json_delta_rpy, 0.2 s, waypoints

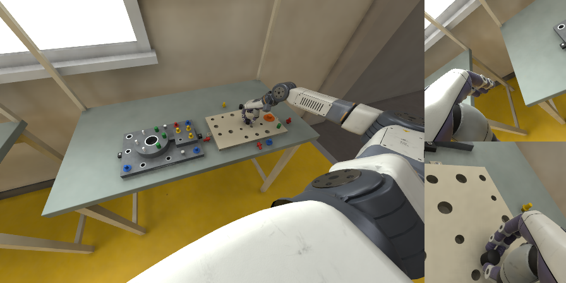R 523 -465 40, 0 0 -100, 91 42 0, 15, tips 15 31 124, 24 61 125, 5 61 125, -10 40 60, -21 40 54. L 373 399 325, 0 0 -100, -100 0 0, 96, tips 15 12 123, 21 -106 124, 4 -106 125, -13 -107 122, -28 -104 102. Base. Head -28 50. Camera 118 -36 542, 56 -30 -77, -47 -88 0

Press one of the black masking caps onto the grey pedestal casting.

{"right": {"position": {"x": -0.7, "y": 7.2, "z": 15.0}, "rotation": {"roll": 0.0, "pitch": -0.1, "yaw": -0.1}, "grip": 0.00, "thumb": {"thumb_x": 2.8, "thumb_y": 19.1, "thumb_z": -6.6}, "index": {"index_x": -1.6, "index_y": -9.7, "index_z": -3.8}, "middle": {"middle_x": 0.0, "middle_y": -7.9, "middle_z": -3.5}, "ring": {"ring_x": 0.0, "ring_y": 0.0, "ring_z": -2.2}, "little": {"little_x": 0.1, "little_y": 0.1, "little_z": -1.5}}, "left": {"position": {"x": -0.1, "y": 0.0, "z": 0.0}}, "base": {"forward": 0.1, "left": 0.2, "turn_left": 0.0}, "head": {"pan": 0.1, "tilt": 0.0}}
